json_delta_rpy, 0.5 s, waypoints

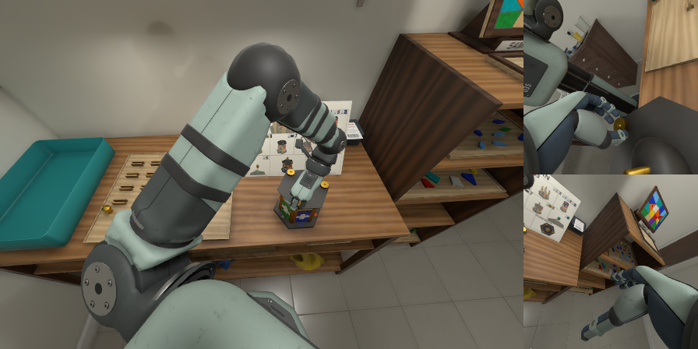R 404 -254 422, 1 0 -100, 100 0 1, 81, tips 13 -10 103, 18 89 104, 3 90 105, -11 90 102. L 414 109 172, -1 -1 -100, 100 -8 -1, 23, tips 14 -19 105, 21 -56 105, 4 -54 105, -8 -35 48. Base. Head 33 53. Camera 116 38 683, 51 33 -80, 55 -84 0

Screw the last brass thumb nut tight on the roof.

{"right": {"position": {"x": 0.5, "y": 1.7, "z": 0.2}, "rotation": {"roll": -0.2, "pitch": 0.0, "yaw": 0.0}}, "left": {"position": {"x": -0.5, "y": 1.4, "z": 6.2}, "rotation": {"roll": 0.3, "pitch": 0.0, "yaw": 53.9}, "grip": 0.43, "thumb": {"thumb_x": -1.0, "thumb_y": 4.0, "thumb_z": -1.0}, "index": {"index_x": -0.1, "index_y": -6.4, "index_z": 0.0}, "middle": {"middle_x": 1.0, "middle_y": -7.6, "middle_z": 0.0}, "ring": {"ring_x": 0.0, "ring_y": 1.0, "ring_z": 5.0}}, "base": {"forward": 0.0, "left": 0.1, "turn_left": 0.0}}
